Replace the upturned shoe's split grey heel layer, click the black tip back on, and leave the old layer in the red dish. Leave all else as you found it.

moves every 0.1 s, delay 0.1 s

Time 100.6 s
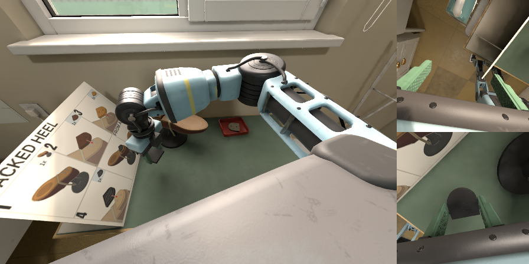C547 R458601317500600500535500594052e534538329 L386545263501600501593499537110e372502188 E479548

R500458522
R499465531
R499473540
R499481545
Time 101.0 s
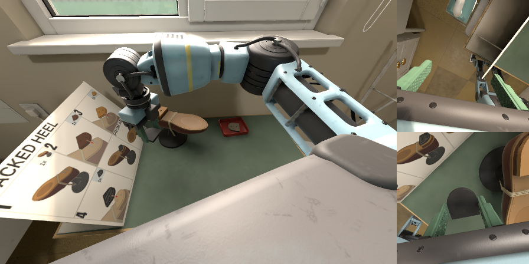C547 R458584328500600500535500594052e535530328 L386545263501600501593499537110e372502188 E479548

R499487548
R499491549
R499494548
R499498543
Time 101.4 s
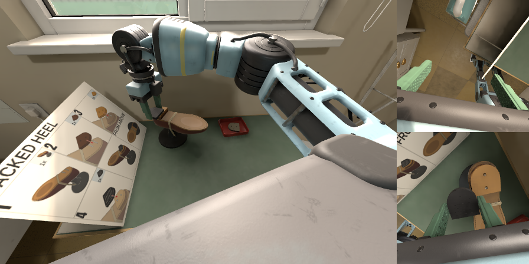C547 R458578348500600499535501594052e532529327 L386545263501600500593499537110e372502188 E479548

R499506530
R499513515
R499511506502499500500
hold
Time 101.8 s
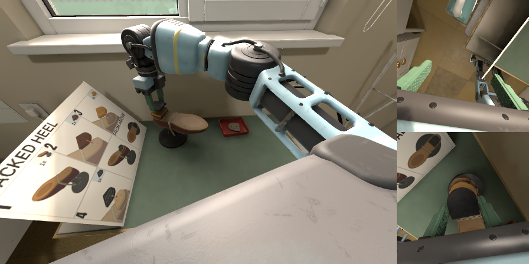C547 R457581359500600499534501594052e526532325 L386545263501600500593499537110e373502188 E479548

hold
hold
hold
R500502499
R500505499
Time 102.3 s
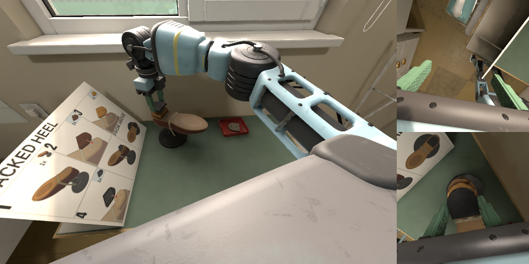C547 R457582360500600500534500594052e526532325 L386545263501600501593499537110e372502188 E479548

R500506500
R500505500
R500505500
R500506500
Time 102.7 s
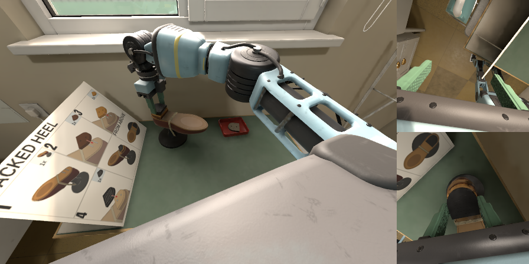C547 R457584359500600500534500594052e526533325 L386545263501600501593499537110e372502188 E479548

R500506500
R500500500
hold
hold
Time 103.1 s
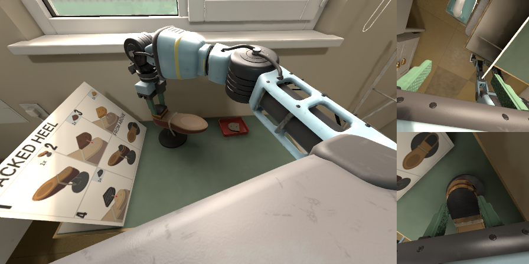C547 R457585359500600500534500594052e526534325 L386545263501600500593499537110e372502188 E479548

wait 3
R500501500
R500504500
R500508500
R500512500
R500515500
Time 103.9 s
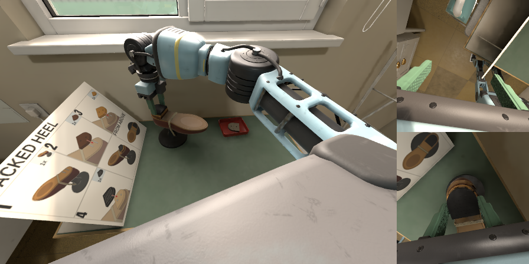C547 R457585360500600501534500594052e526534326 L386545263501600501593499537110e372502188 E479548

hold
hold
R500510500
R500505500
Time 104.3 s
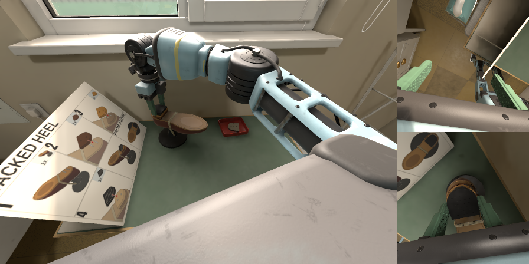C547 R457586360500600501534499594052e526534326 L386546263501600500593499537110e372502189 E479548

R500502500
R499500500
R499499500
hold
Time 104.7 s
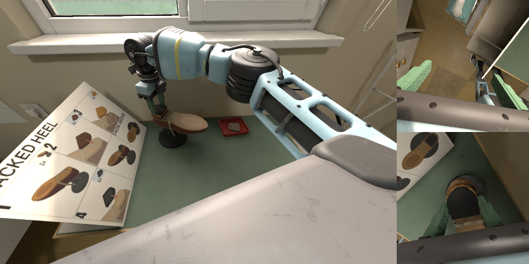C547 R457585359500600501534499594052e526534325 L386545263501600500593499537110e372502188 E479548

hold
hold
R500499500499500500524
hold
hold
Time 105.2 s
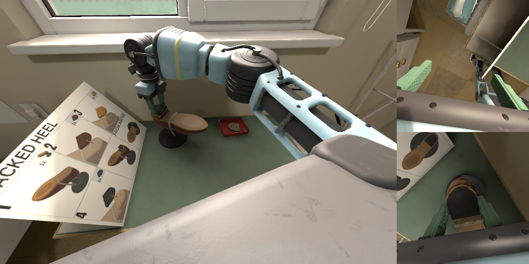C547 R457585359500600500534500594054e526534325 L386545263501600501593499537110e372502188 E479548

R499501499500500500500
R500500500
R500496500
R500492500
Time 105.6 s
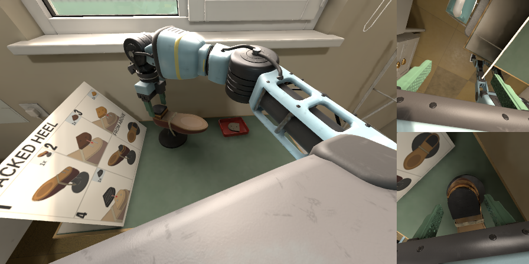C547 R457585359500600500534500594076e526534325 L386545263501600501593499537110e372502188 E479548

R500488500
R501484500
R503477497
R506472493
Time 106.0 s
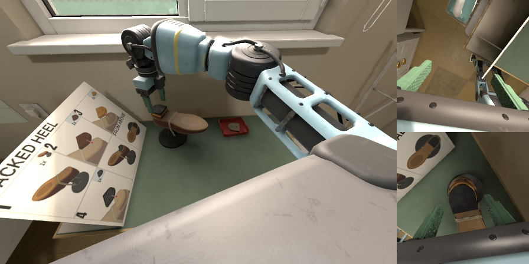C547 R457580359500600500534500594076e526531325 L386545263501600501593499537110e373502188 E479548

R514468486
R523467479
R527467476
R525471476
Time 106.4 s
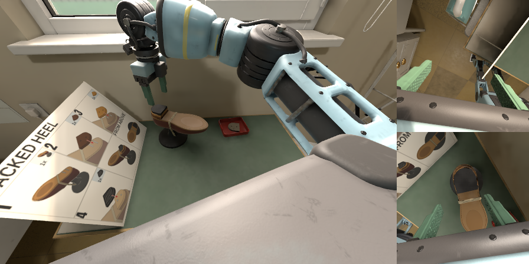C547 R462568355500600501534500594076e535524326 L386545263501600501593499537110e373502188 E479548

R518487482
R510503489
R504507495
hold
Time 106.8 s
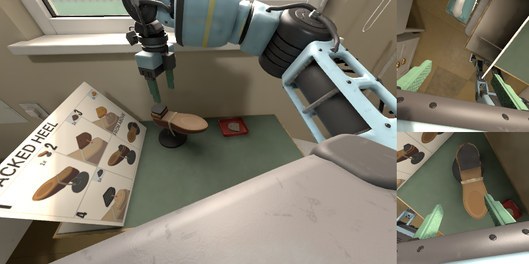C547 R471560346499600501534499594076e545520328 L386545263501600501593499537110e372502188 E479548

hold
hold
hold
hold
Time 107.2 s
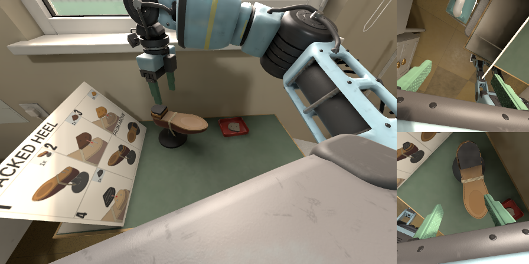C547 R472560346500600500534500594076e545520328 L386545263501600501593499537110e372502188 E479548

hold
hold
hold
hold
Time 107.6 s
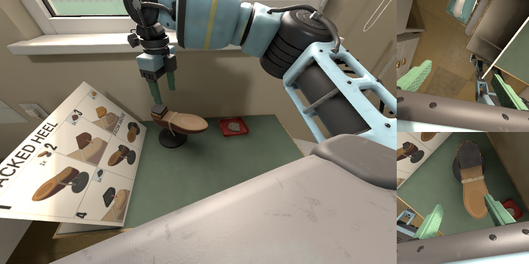C547 R472560346500600500534500594076e545520328 L386545263501600501593499537110e372502188 E479548

hold
hold
hold
hold
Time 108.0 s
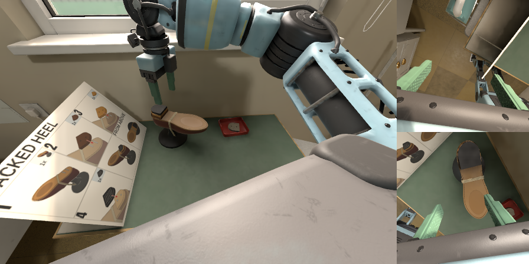C547 R472560346500600500534500594076e545520328 L386545263501600501593499537110e372502188 E479548

done
